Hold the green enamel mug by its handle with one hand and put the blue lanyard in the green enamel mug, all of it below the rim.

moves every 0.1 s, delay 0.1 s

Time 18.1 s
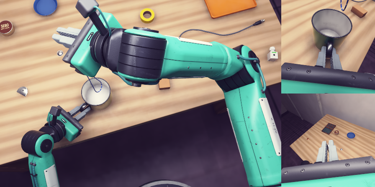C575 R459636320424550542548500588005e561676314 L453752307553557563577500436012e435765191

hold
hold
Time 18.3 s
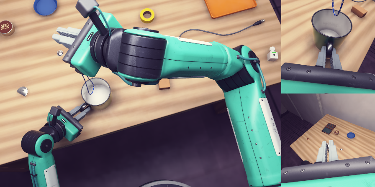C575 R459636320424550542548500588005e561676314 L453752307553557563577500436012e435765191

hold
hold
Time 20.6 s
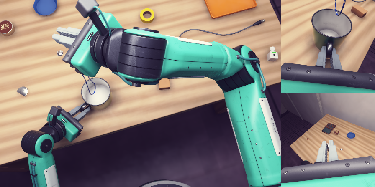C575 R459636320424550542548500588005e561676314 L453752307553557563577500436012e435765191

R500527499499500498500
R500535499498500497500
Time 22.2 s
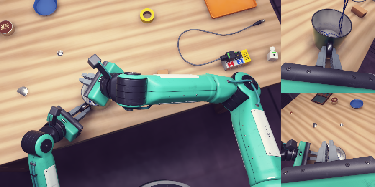C575 R458709320435566536548500588005e574714310 L453752307553557563577500436012e435765192

R500544499498500497500
R501542500498500497500
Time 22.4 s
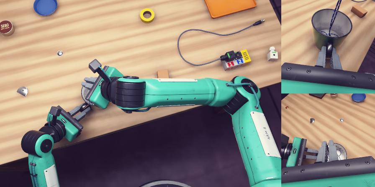C575 R458719320436568535548500588005e576719308 L453752307553557563577500436012e435765192

R501539500499500497500
R500535499499500497500
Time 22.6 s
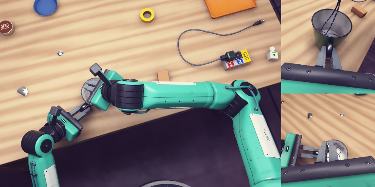C575 R458727321438570534548500588005e577723306 L453752307553557563577500436012e435765192

R499531499499500498500
R499528500499500498500
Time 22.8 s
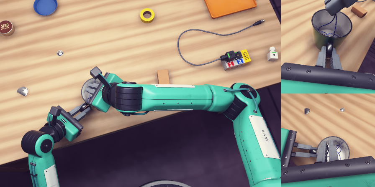C575 R458735321439572534548500588005e578726305 L453752307553557563577500436012e435765192

R500526500499500498500
R500525500
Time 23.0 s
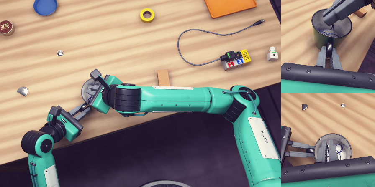C575 R458741321440573533548500588005e579728304 L453752307553557563577500436012e435765192

R500521499499500499500
R500516499
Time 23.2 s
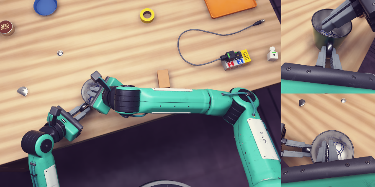C575 R458746321441574533548500588005e579730302 L453752307553557563577500436012e435765192

R500509499
hold
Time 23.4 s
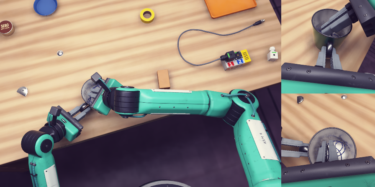C575 R458750321441574532548500588005e579732302 L453752307553557563577500436012e435765192

hold
R501499499500500500514
hold
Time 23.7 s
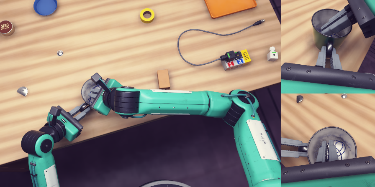C575 R458750321441574532548500588005e580732301 L453752307553557563577500436012e435765192

hold
hold
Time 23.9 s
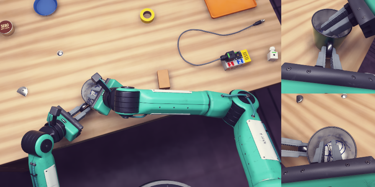C575 R458750321441574532548500588019e580732301 L453752307553557563577500436012e435765192

hold
hold
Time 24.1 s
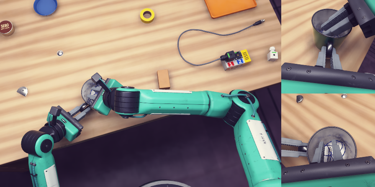C575 R458750321441574532548500588019e580732301 L453752307553557563577500436012e435765192

R501498499
R503493498
R507486496
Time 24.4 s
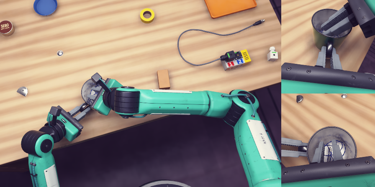C575 R458750321441574532548500588019e580732301 L453752307553557563577500436012e435765192

R512477493
R516470490501500500508
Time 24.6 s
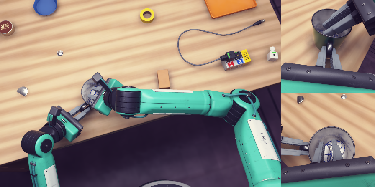C575 R459747320441574532548500588019e581731302 L453752307553557563577500436012e435765192

R521464488502500502500
R524461487502500504513 L500499499500500500533
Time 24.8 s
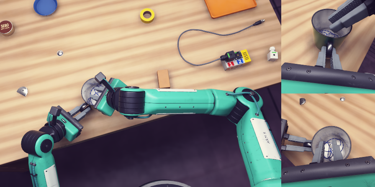C575 R462741318441574533548500588028e582729303 L453752307553557563577500436012e435765192

R525460486504500507500
R526459486505500509510
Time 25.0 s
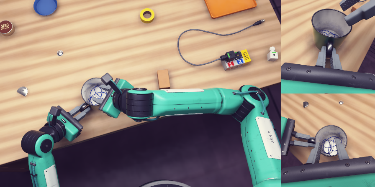C575 R468733316439572534548500588041e587727304 L453752307553557563577500436015e435765192

R525462486505500509500
R522467488504500508504 L500498499
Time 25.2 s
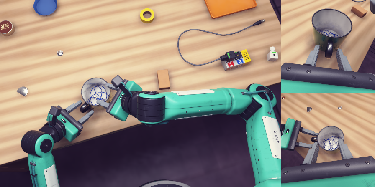C575 R473725313434566536548500588051e592726304 L453752307553557563577500436045e435765192

R515476491503500506500 L498494497
R510484494502500504500 L495489493500500500505
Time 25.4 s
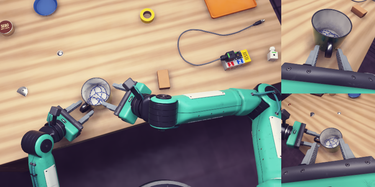C575 R478718310431561538548500588055e597725304 L453752307553557563577500436045e435765192

R504492496501500502500 L491481488
L487473484500500500505
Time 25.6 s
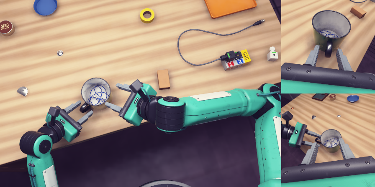C575 R480714309429558539548500588055e599724304 L452750306553557563577500436050e434764192

L484466481
R500499499 L484463479500500500504
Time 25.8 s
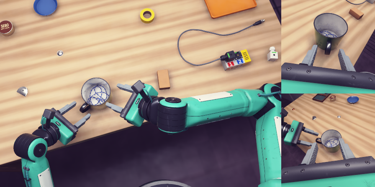C575 R480713309428558539548500588055e599724304 L449745303553557563577500436055e432763191

L484464480
L487469482
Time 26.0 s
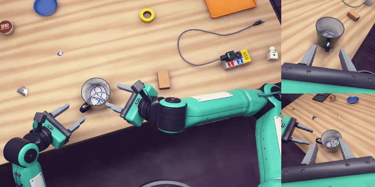C575 R480714309428558539548500588055e599724304 L446737299552557563577500436059e428762191

L490477487
L494485491
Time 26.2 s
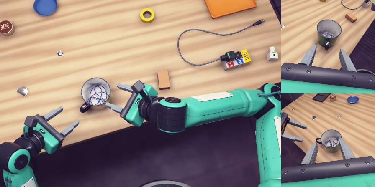C575 R480713309428558539548500588055e599724304 L443731295552557563577500436059e425760191

L498493496
hold
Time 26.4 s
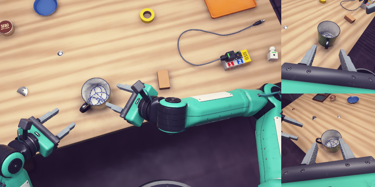C575 R480713309428558539548500588055e599724304 L441727293552557563577500436059e423759192

L500499499
hold
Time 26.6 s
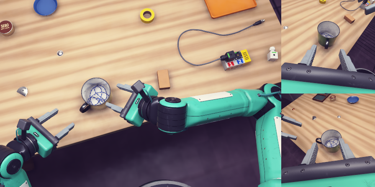C575 R480713309428558539548500588055e599724304 L441727293553557563577500436059e423759192

hold
hold
